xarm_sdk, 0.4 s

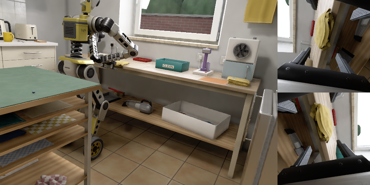R 387 -73 799, 96 2 -29, 29 0 96, 84. L 385 45 799, 96 1 -29, -29 -1 -96, 84. Base. Camera -1219 -1329 1121, 82 50 -28, 54 -84 8
right.set_servo_cartesian([386.8, -72.6, 798.5, 106.9, -0.2, 90.9])
right.set_gripper_position(648)
left.set_servo_cartesian([385.2, 45.2, 798.6, -107.1, -0.1, -89.3])
left.set_gripper_position(648)
base.move(0.0, 0.0, 0.0)

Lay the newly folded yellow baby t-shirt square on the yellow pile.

right.set_servo_cartesian([391.7, -72.8, 797.5, 106.9, -0.2, 90.8])
left.set_servo_cartesian([389.2, 45.7, 797.7, -107.1, -0.1, -89.2])
base.move(0.2, 0.0, 0.0)
